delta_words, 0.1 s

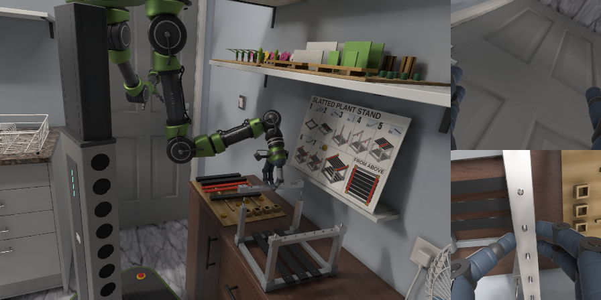R 211 446 964, 0 100 0, -35 0 94, 17, tips 0 -17 144, 12 17 146, -12 17 147. L -469 360 1947, 1 88 48, -74 33 -59, 126, tips 0 75 145, 12 -74 147, -12 -74 147. Base. Camera 1471, 3 32 95, 100 -8 0

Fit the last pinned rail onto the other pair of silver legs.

R right 1 down 1 near 7 tipaway 1 close 15t500513495i500488496m500488496 L right 0 B500500500
